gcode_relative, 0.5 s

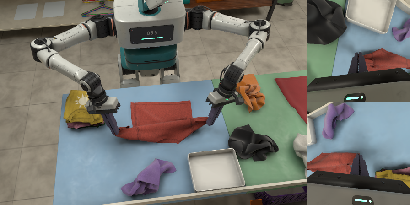R 542 -208 67, 29 24 -93, -29 -90 -32, 3. L 546 207 59, 19 -26 -95, 37 -88 31, 3. Base. Camera 1194 -113 1115, -60 7 -80, 12 99 -1

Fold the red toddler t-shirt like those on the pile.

T1 G91 G1 X-24.0 Y0.7 Z-1.2 A-1.8 B-15.3 C0.7 S0.0
T2 G91 G1 X-18.4 Y0.0 Z-3.3 A0.4 B-5.6 C1.4 S1.4
